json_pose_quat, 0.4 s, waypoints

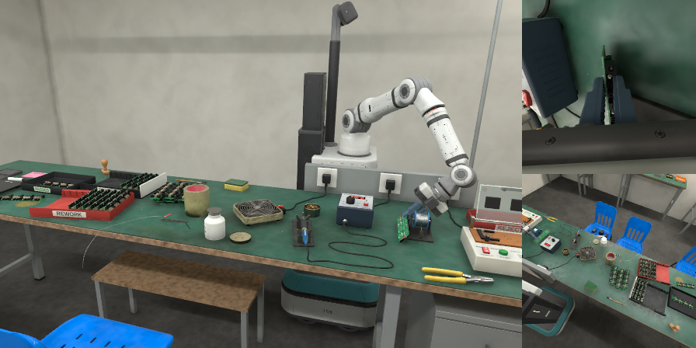R 273 -518 38, -69 2 -72, 72 -3 -69, 8. Base. Camera 103 -1832 569, -26 92 -30, 96 27 0
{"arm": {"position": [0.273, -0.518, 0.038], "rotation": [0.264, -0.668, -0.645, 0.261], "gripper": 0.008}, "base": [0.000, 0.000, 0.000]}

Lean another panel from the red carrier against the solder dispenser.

{"arm": {"position": [0.273, -0.518, 0.037], "rotation": [0.265, -0.668, -0.645, 0.261], "gripper": 0.024}}
